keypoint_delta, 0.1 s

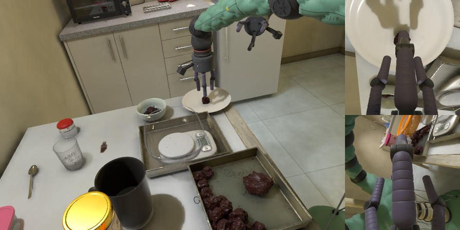R 235 303 860, -43 8 -90, -76 50 41, 80. L 63 483 838, 0 100 0, 80 0 -60, 47. Camera 1312, -8 57 82, 99 14 0

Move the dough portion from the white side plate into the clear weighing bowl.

L498531500
